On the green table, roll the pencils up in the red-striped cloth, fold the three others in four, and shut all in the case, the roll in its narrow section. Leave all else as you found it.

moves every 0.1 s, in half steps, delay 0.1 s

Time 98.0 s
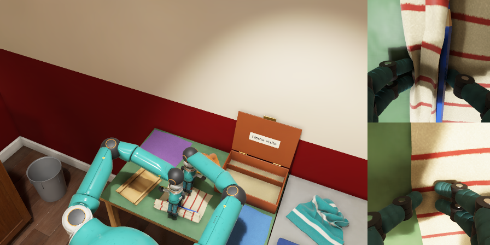C542 R506825502500600500457501410014t500484646i512515647m488515647e546759439 L490827470500600500540500592036t500527646i512474647m488474647e421752495

hold
Ri500501500m500502500
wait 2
L500502500
L499502498t500499499
hold
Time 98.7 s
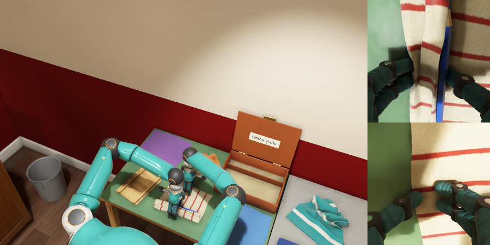C542 R506825502500600501457501410014t500484645i512515646m488516646e546759439 L490827469500600500540500592036t500527646i512474647m488474647e421752495

L499500496
Rm500500501 L497500495
L497500495
L499500498
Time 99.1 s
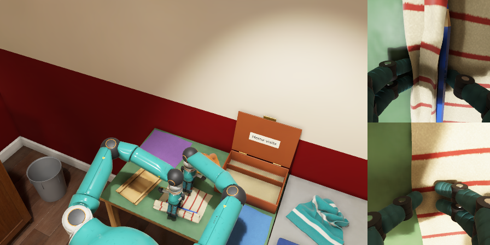C542 R506825502500600501457501410014t500484646i512515646m488515647e546759439 L489827468500600500540500592035t500527645i512474647m488474647e421752495

L499500498
Ri500499500 L499500498t500500501
hold
hold
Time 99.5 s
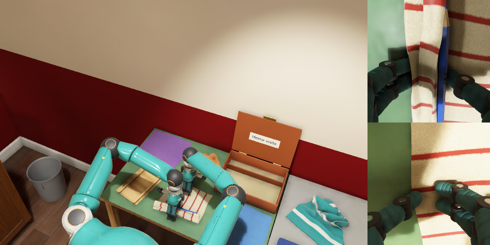C542 R506825502500600500457501410014t500484646i512515647m488515647e546759439 L489827468500600500540500592035t500527646i512474647m488474647e421752495

Rm500501500
hold
L500502500
hold
hold
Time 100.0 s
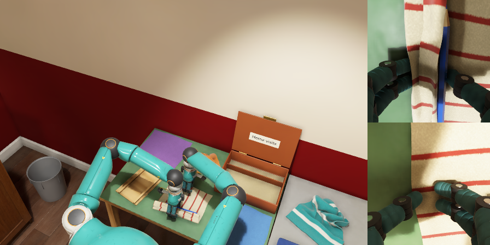C542 R506825502500600501457501410014t500484646i512515646m488515647e546759439 L489827468500600500540500592036t500527646i512474647m488474647e421752495

Ri500501500
L500502500
Lt500499499
hold
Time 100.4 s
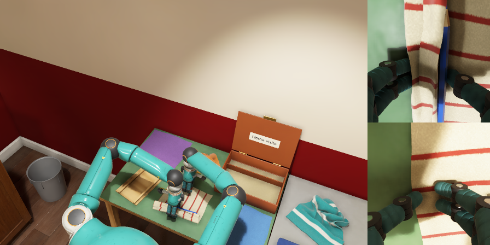C542 R506825502500600501457501410014t500484646i512515646m488515647e546759439 L489827468500600500540500592035t500527646i512474647m488474647e421752495

hold
Rm500500501
hold
hold
